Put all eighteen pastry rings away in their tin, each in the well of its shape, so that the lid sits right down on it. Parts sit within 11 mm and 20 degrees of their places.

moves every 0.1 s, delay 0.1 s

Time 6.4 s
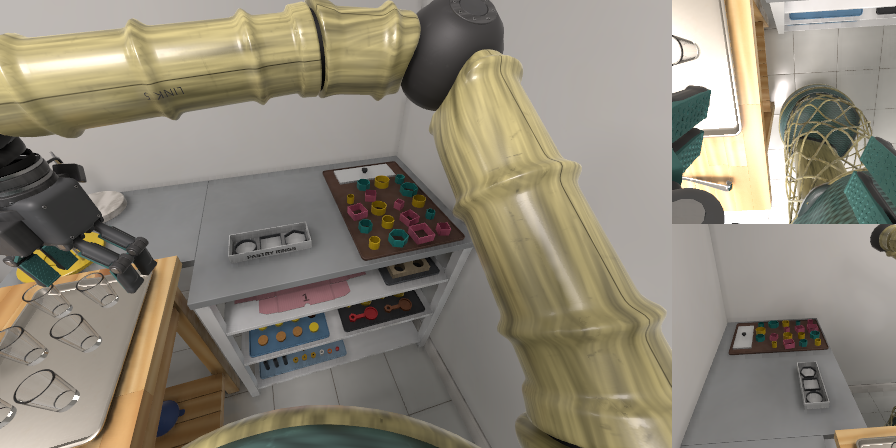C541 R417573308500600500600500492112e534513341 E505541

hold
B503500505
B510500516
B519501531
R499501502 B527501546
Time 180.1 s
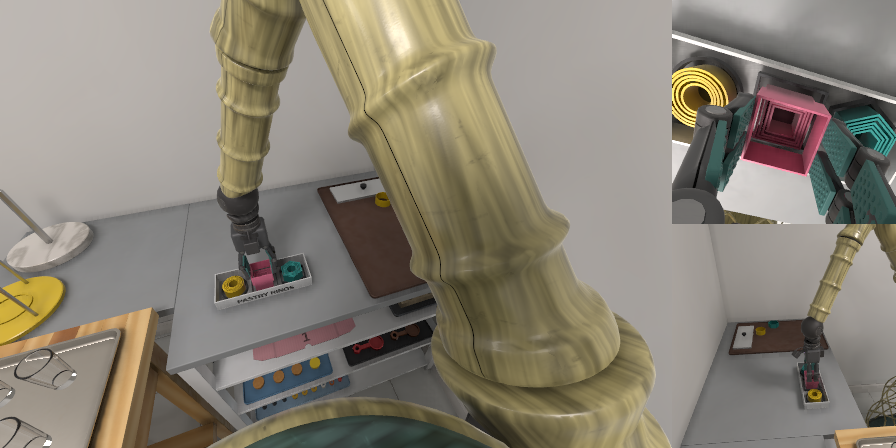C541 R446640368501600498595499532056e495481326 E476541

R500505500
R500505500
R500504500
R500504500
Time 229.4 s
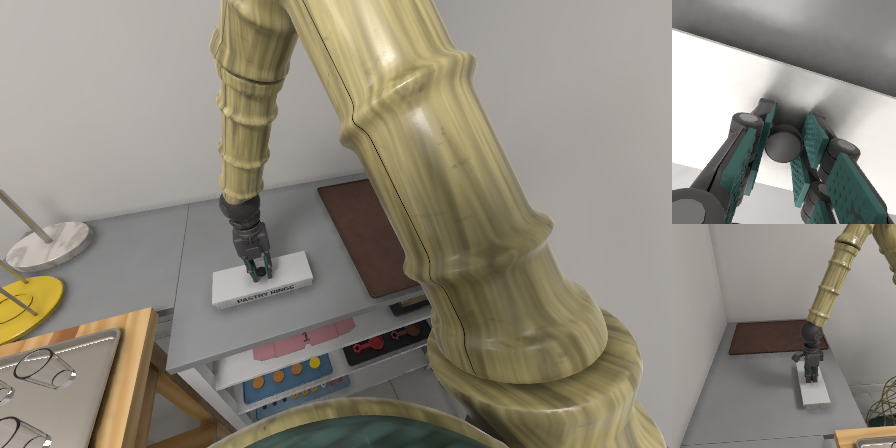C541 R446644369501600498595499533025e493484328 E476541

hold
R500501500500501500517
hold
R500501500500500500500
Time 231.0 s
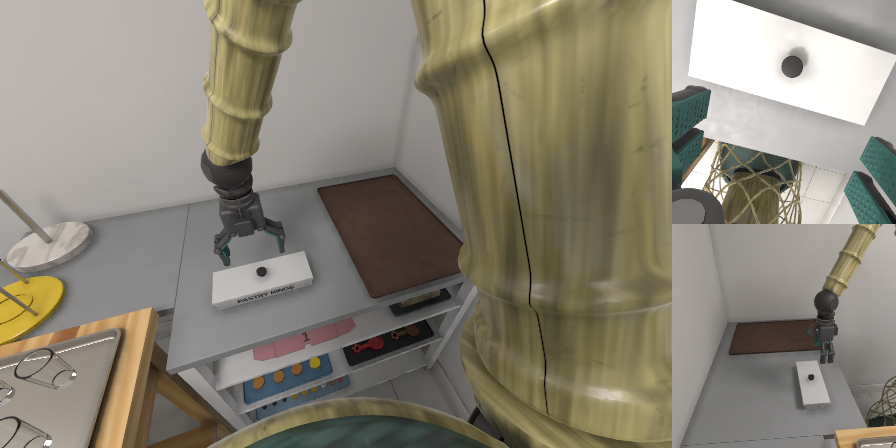C541 R451611356501600500595500532112e510463305 E476541

R502493494
hold
hold
hold
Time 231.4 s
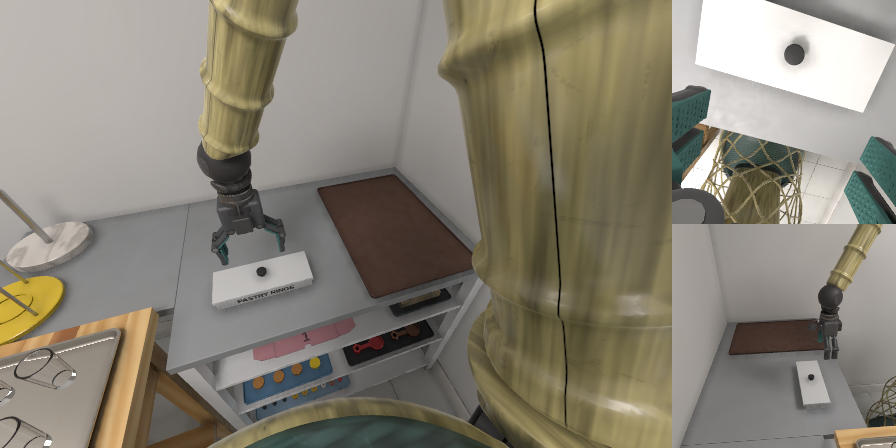C541 R452610355501600499595499532112e512461303 E476541

hold
hold
hold
hold
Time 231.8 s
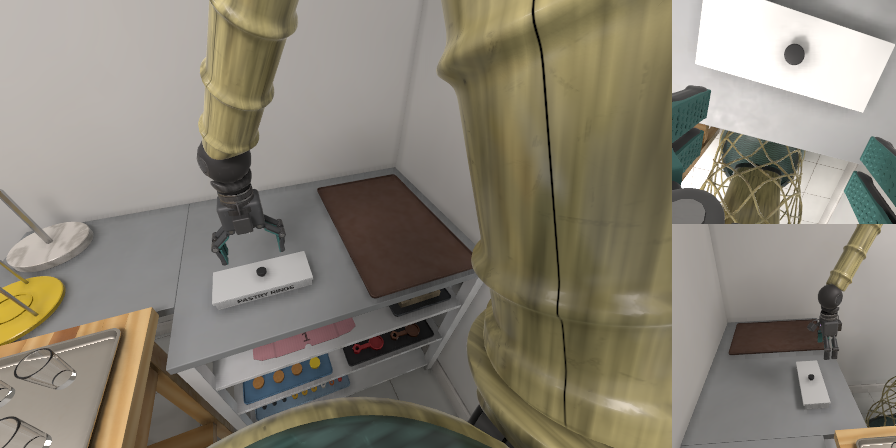C541 R452610355501600499595499532112e512461304 E476541

hold
hold
hold
hold
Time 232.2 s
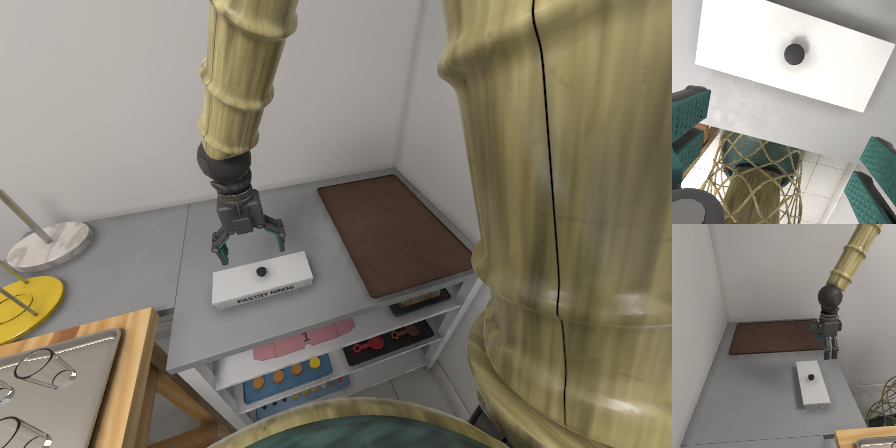C541 R452610355501600499595499532112e512461304 E476541

done
